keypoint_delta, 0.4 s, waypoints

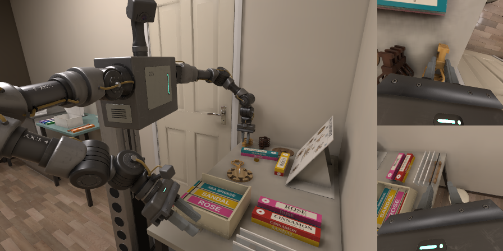R -1 374 405, 76 64 -15, -19 0 -98, 36. L 369 536 1315, 0 100 0, -84 0 55, 21. Base. Camera 1423, -1 30 95, 100 4 0

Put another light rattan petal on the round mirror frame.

R500500500 L495470495506500496494500504 B500500500
